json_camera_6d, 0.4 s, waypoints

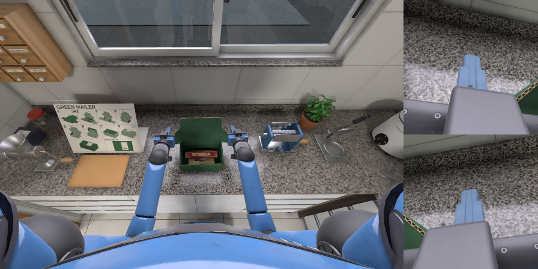R 165 -32 850, -9 -55 83, 100 -6 7, 0. L -177 -21 843, 3 -55 83, 100 0 -3, 0. Base. Head -1 56. Camera 850, 0 -57 -82
{"right": {"position": [0.165, -0.032, 0.850], "rotation": [-0.011, -0.832, -0.555, 0.996, -0.059, 0.069], "gripper": 0.000}, "left": {"position": [-0.177, -0.021, 0.843], "rotation": [-0.013, -0.835, -0.550, 1.000, 0.003, -0.028], "gripper": 0.000}, "base": [0.000, 0.000, 0.000], "head": [-0.014, 0.969]}

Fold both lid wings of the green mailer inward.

{"right": {"position": [0.141, -0.015, 0.836], "rotation": [-0.009, -0.832, -0.555, 0.996, -0.054, 0.066], "gripper": 0.000}, "left": {"position": [-0.151, -0.006, 0.831], "rotation": [-0.013, -0.834, -0.551, 1.000, 0.002, -0.025], "gripper": 0.000}, "base": [0.000, 0.000, 0.000], "head": [-0.014, 0.969]}
